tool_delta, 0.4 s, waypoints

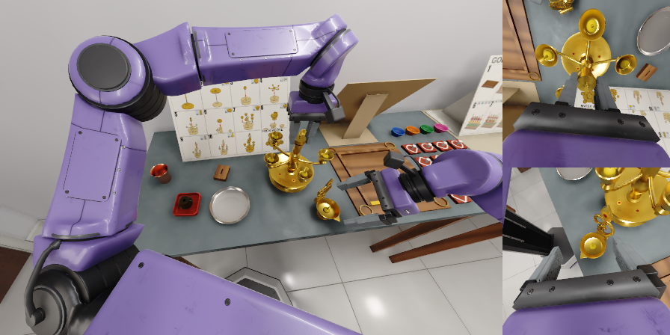R 246 394 193, -64 76 10, 15 0 99, 94. L 135 313 350, 0 100 0, -100 0 -2, 33. Base. Head 18 52. Camera 498, 0 79 62, 100 0 0

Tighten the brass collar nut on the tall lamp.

R500500500 L500500501500500520468 E501499
